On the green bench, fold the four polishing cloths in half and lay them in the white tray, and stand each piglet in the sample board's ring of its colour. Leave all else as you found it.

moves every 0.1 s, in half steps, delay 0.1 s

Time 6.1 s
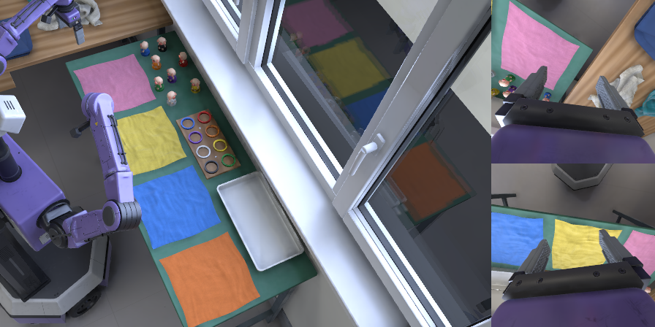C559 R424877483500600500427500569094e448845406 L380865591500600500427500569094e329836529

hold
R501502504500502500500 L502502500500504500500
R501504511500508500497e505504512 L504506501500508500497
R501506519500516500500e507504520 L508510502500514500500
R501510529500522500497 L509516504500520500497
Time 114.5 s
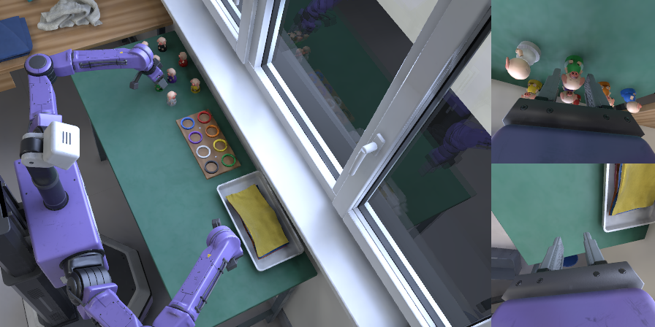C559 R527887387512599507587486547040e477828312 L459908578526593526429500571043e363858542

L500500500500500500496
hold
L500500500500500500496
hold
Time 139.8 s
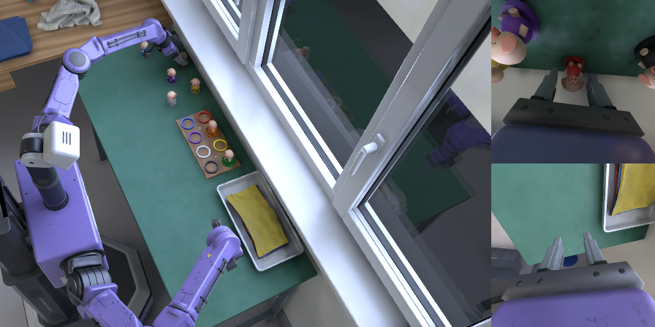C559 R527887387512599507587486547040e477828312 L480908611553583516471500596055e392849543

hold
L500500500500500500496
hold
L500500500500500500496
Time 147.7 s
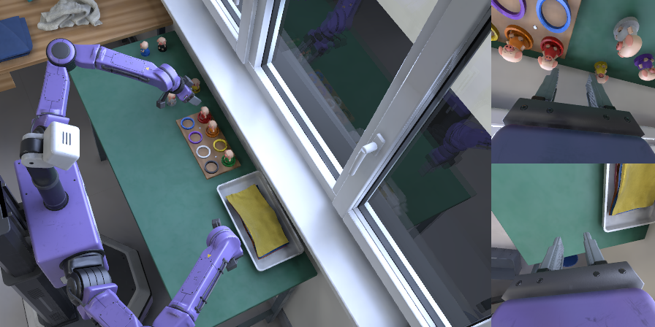C559 R527887387512599507587486547040e477828312 L492894554544584531441501581056e386835540

L481516600497470503500e510508502
L493520579500480502500e514510503
L499522560500488502500
L505518538502494500500
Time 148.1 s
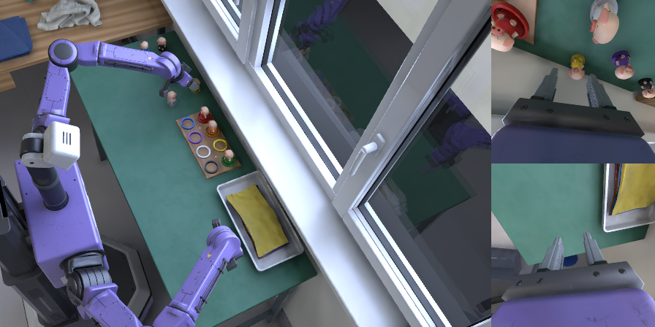C559 R527887387512599507587486547040e477828312 L489897570536586536428501569055e386836541

L506516524
L503510513
hold
hold
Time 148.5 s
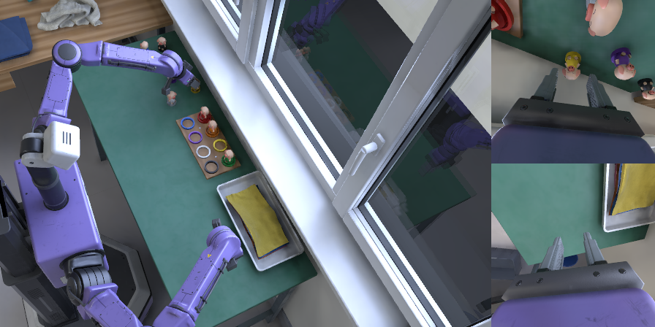C559 R527887387512599507587486547040e477828312 L490899575535586537427500568055e389837541

hold
hold
L505506503500498500500
L509514506500496500500
L514526512500494500500
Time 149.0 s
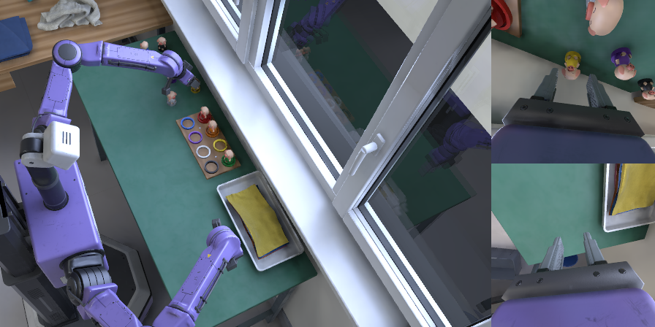C559 R527887387512599507587486547040e477828312 L490900575535586538426500568055e389837541

L515534514500492500500
L517534515500492500500
L515530512500492500500
L512522509
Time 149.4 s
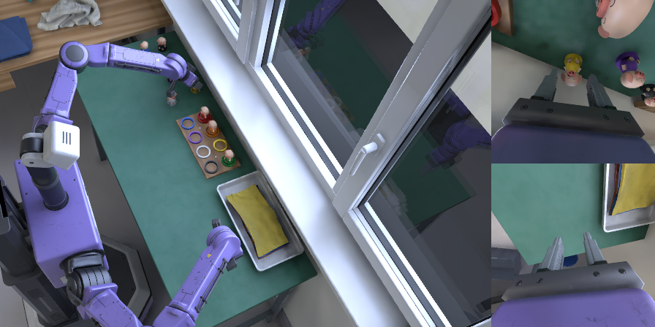C559 R527887387512599507587486547040e477828312 L493905578533586539423500564055e394837540

L508516508500496498500
hold
hold
L500500500
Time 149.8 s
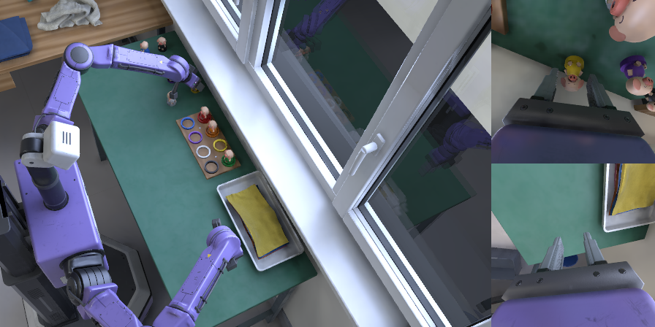C559 R527887387512599507587486547040e477828312 L494908579532586540422500562055e397837540

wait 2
L500500500500500500496
hold
L500500500500500500496
hold
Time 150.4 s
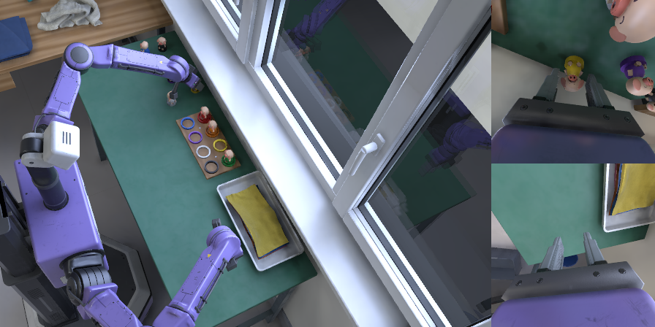C559 R527887387512599507587486547040e477828312 L494908579533586540422501562051e397837540

L500500500500500500496
hold
L500500500500500500496
hold
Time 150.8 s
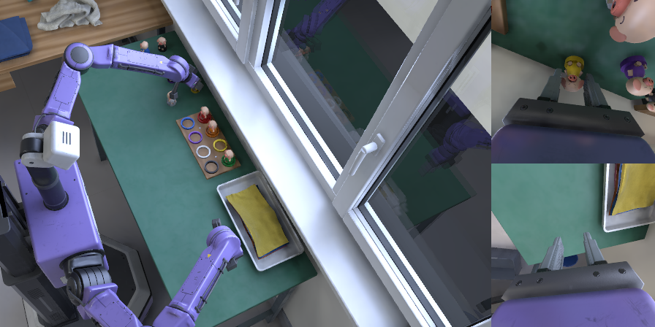C559 R527887387512599507587486547040e477828312 L494908579533586540422501562043e397837540

L500500500500500500496
hold
L500500500500500500496
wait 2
L498496500
L497490497
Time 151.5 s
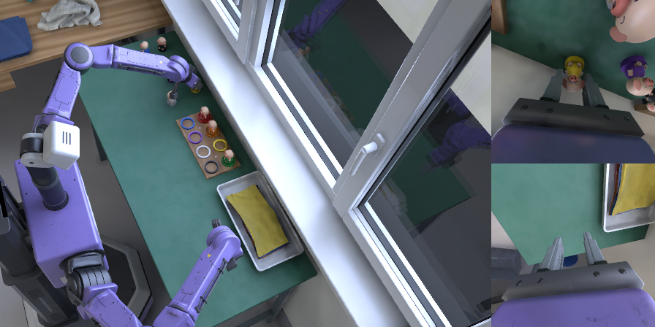C559 R527887387512599507587486547040e477828312 L494908579533586540422500562038e398837540

L494480490
L490472483
L488464472500502500500
L488460466500504500500e475492502
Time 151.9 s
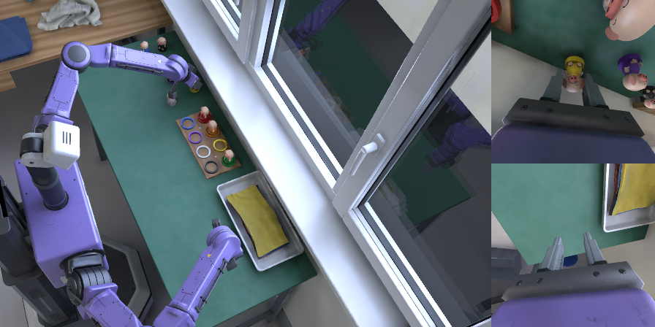C559 R527887387512599507587486547040e477828312 L493905577533586540422501562038e396836540

L488460458500504502500e475492500
L490462450500506502500e475492500
L488468441500508500500
L486474433500510500500
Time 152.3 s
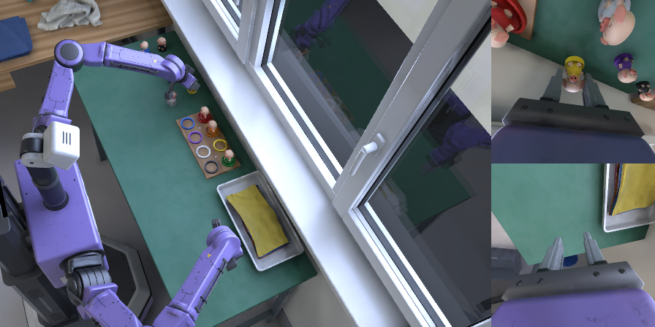C559 R527887387512599507587486547040e477828312 L491898569534586539424500565038e391835540

L485480422500512500500
L485484414500514502500
L489486406500516502500
L494488402500518500500e490494498
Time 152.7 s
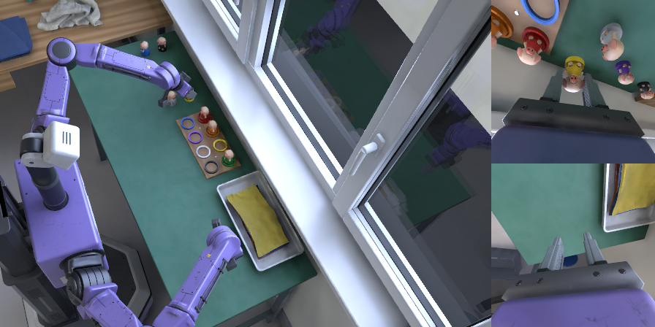C559 R527887387512599507587486547040e477828312 L489894556536586537429500570038e386833540

L505494400500520500500
L515498399498522500500
L531504392498524500500
L541506385500524500500e557470479
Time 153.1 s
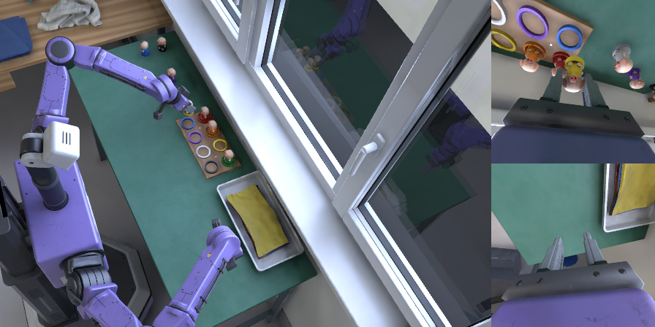C559 R527887387512599507587486547040e477828312 L490893538541586532438500578038e387831539

L553510381500524500500e572470475
L557512387500522500500e580474469
L561514404498516500500e581478465
L565514423498510500500e580484462
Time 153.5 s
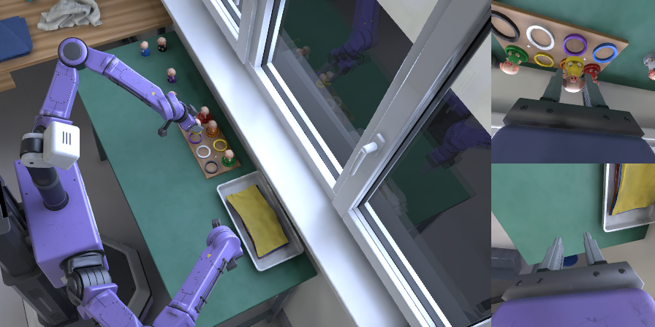C559 R527887387512599507587486547040e477828312 L499895518544586527449499586038e398825534

L570514450e579494464
L578514470
L573516489
L564518502
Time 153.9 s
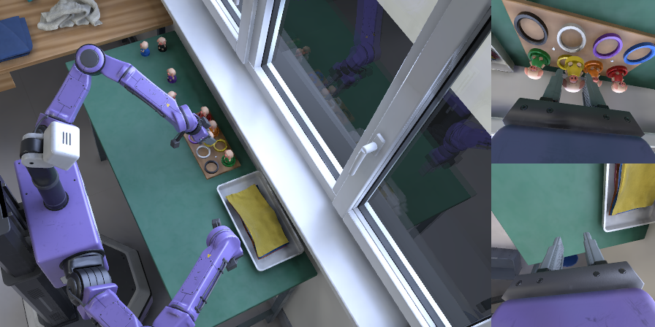C559 R527887387512599507587486547040e477828312 L512898509545586525452500588038e412823528

L549516510
L536514513
L523512514
L514510510
